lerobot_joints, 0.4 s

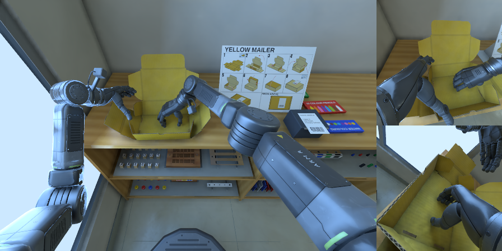R joints 75 -9 -79 19 108 -66 -75, 579 78 17, 0 0 -100, -4 100 0, 50, tips 15 14 124, 21 79 125, 4 80 125, -12 80 122, -27 82 109. L joints 35 19 2 97 44 -86 33, 564 213 144, 4 -64 -77, -99 -15 7, 96, tips 15 36 107, 21 -130 107, 4 -131 108, -12 -131 105, -31 -125 83. Torso joints 303. Base. Head 0 47. Camera 87 2 572, 66 0 -75, 0 -100 0
{"right_j1.pos": 75.3, "right_j2.pos": -9.0, "right_j3.pos": -78.6, "right_j4.pos": 19.5, "right_j5.pos": 108.0, "right_j6.pos": -65.6, "right_j7.pos": -75.4, "right_grip.pos": 52, "right_thumb_x.pos": 15.5, "right_thumb_y.pos": 14.1, "right_thumb_z.pos": 124.2, "right_index_x.pos": 20.9, "right_index_y.pos": 79.0, "right_index_z.pos": 125.3, "right_middle_x.pos": 4.3, "right_middle_y.pos": 79.5, "right_middle_z.pos": 125.1, "right_ring_x.pos": -12.2, "right_ring_y.pos": 80.1, "right_ring_z.pos": 121.6, "right_little_x.pos": -27.5, "right_little_y.pos": 81.8, "right_little_z.pos": 109.1, "left_j1.pos": 34.9, "left_j2.pos": 18.7, "left_j3.pos": 1.6, "left_j4.pos": 96.5, "left_j5.pos": 43.7, "left_j6.pos": -86.1, "left_j7.pos": 32.5, "left_grip.pos": 100, "left_thumb_x.pos": 15.0, "left_thumb_y.pos": 36.0, "left_thumb_z.pos": 106.5, "left_index_x.pos": 20.7, "left_index_y.pos": -129.9, "left_index_z.pos": 107.1, "left_middle_x.pos": 4.4, "left_middle_y.pos": -130.6, "left_middle_z.pos": 108.1, "left_ring_x.pos": -12.4, "left_ring_y.pos": -131.1, "left_ring_z.pos": 104.5, "left_little_x.pos": -30.7, "left_little_y.pos": -125.1, "left_little_z.pos": 83.3, "t1.pos": 303.3, "forward.pos": 0.0, "left.pos": 0.0, "turn_left.pos": 0.0, "pan.pos": 0.0, "tilt.pos": 47.0}

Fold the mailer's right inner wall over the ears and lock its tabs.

{"right_j1.pos": 73.7, "right_j2.pos": -1.0, "right_j3.pos": -79.9, "right_j4.pos": 33.9, "right_j5.pos": 106.1, "right_j6.pos": -62.9, "right_j7.pos": -68.4, "right_grip.pos": 53, "right_thumb_x.pos": 15.4, "right_thumb_y.pos": 14.6, "right_thumb_z.pos": 124.3, "right_index_x.pos": 20.8, "right_index_y.pos": 79.8, "right_index_z.pos": 125.3, "right_middle_x.pos": 3.3, "right_middle_y.pos": 79.6, "right_middle_z.pos": 125.1, "right_ring_x.pos": -12.2, "right_ring_y.pos": 80.4, "right_ring_z.pos": 121.5, "right_little_x.pos": -27.4, "right_little_y.pos": 81.6, "right_little_z.pos": 109.1, "left_j1.pos": 33.9, "left_j2.pos": 17.5, "left_j3.pos": 0.5, "left_j4.pos": 98.7, "left_j5.pos": 41.9, "left_j6.pos": -86.0, "left_j7.pos": 34.5, "left_grip.pos": 100, "left_thumb_x.pos": 15.0, "left_thumb_y.pos": 36.1, "left_thumb_z.pos": 106.5, "left_index_x.pos": 20.4, "left_index_y.pos": -130.5, "left_index_z.pos": 106.4, "left_middle_x.pos": 4.3, "left_middle_y.pos": -130.6, "left_middle_z.pos": 108.2, "left_ring_x.pos": -12.4, "left_ring_y.pos": -131.1, "left_ring_z.pos": 104.5, "left_little_x.pos": -30.7, "left_little_y.pos": -125.3, "left_little_z.pos": 83.3, "t1.pos": 302.9, "forward.pos": 0.0, "left.pos": 0.0, "turn_left.pos": 0.0, "pan.pos": 0.0, "tilt.pos": 46.9}
